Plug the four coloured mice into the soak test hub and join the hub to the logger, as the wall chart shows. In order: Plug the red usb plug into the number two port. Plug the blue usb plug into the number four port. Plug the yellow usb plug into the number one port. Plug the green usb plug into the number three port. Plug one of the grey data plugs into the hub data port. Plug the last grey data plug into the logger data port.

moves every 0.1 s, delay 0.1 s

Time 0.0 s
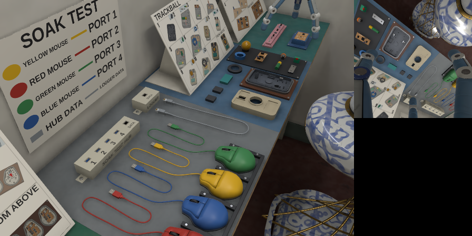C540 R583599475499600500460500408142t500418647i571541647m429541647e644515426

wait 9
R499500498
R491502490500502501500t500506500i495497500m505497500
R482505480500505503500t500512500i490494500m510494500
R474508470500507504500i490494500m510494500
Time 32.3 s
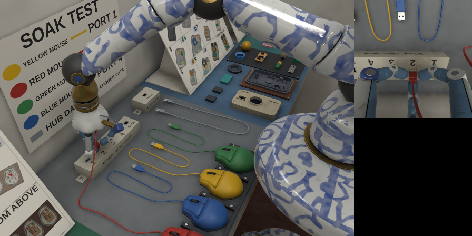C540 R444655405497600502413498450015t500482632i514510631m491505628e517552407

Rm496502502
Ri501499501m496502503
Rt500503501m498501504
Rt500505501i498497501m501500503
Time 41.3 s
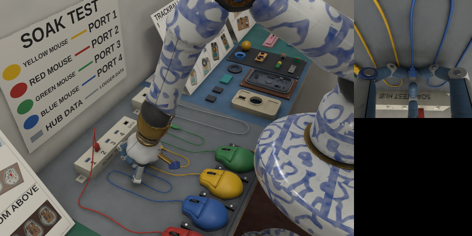C540 R472667396472594516416484448026t500479632i518511632m482511632e521534371

hold
Rt500505500i496497500m504498500
hold
Rt500505500m504497500
Rt500501500i498499500m501499500
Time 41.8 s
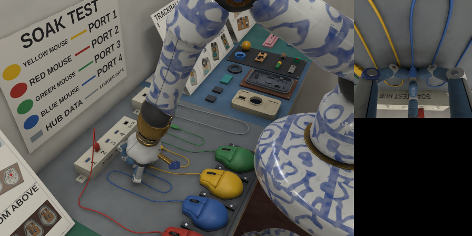C540 R472667396472594516416484448019t500483633i515509633m485509632e521534371

Rt500501499i497498498m502498499
Rt500503498i495497497m504498498
hold
R500501500m503498498
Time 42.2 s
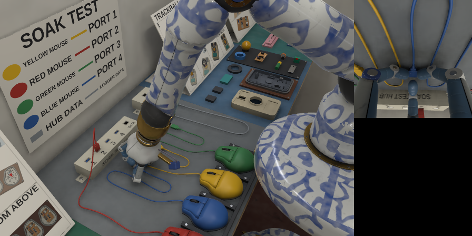C540 R472667396472594516416484448015t500483632i514509632m488507631e521534371

Rt500504498i496496497m502499499
hold
hold
hold
hold
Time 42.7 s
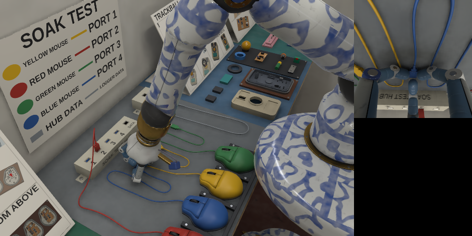C540 R472667396472594516416484448013t500484632i513510632m490506630e521534370

hold
R499488502
R499476507
R497475522
R493481535501501501500
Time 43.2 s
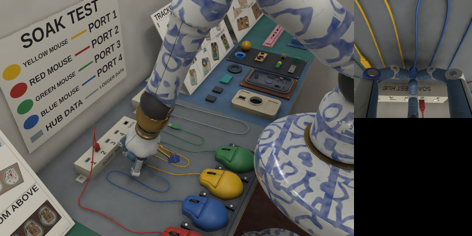C540 R471661398471594516416483448013t500484632i513510632m490506630e524529376

R489485543501501502500
R488489542501501503500
R484496534503501505500
R482503521504500507500
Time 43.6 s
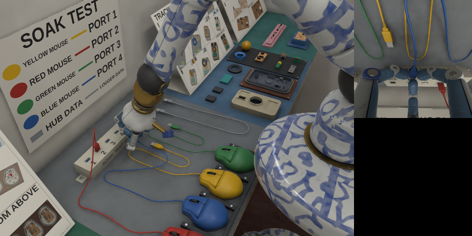C540 R466655415468593519416481449013t500484632i513510632m490506630e528527393

R487507508504500507500
R494505502503500506500
R496499500e491512459
R498498500e497506480
